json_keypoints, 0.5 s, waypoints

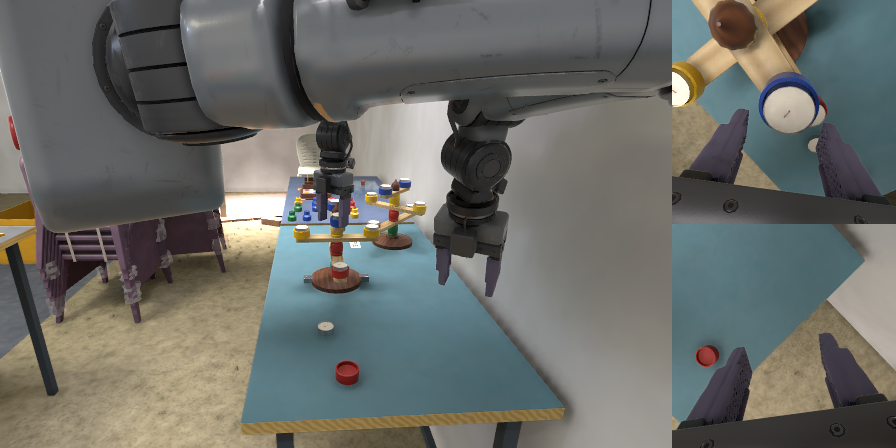R 432 -217 1054, 23 10 -97, 42 -91 0, 62. L 473 230 1026, 1 1 -100, 26 -96 0, 62. Base. Camera -52 -558 1336, 53 78 -33, 83 -56 1
{"right": {"points": [404.3, -229.7, 1169.6, 415.1, -180.0, 1053.5, 449.6, -254.3, 1053.8]}, "left": {"points": [471.8, 228.8, 1145.7, 483.3, 190.0, 1025.5, 461.8, 269.1, 1025.9]}, "base": [0.0, 0.0, 0.000]}

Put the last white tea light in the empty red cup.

{"right": {"points": [404.2, -229.7, 1169.5, 415.1, -180.0, 1053.4, 449.5, -254.4, 1053.7]}, "left": {"points": [380.7, 116.9, 1009.5, 374.4, 82.1, 889.2, 386.8, 154.0, 889.9]}, "base": [0.0, 0.1, 0.000]}
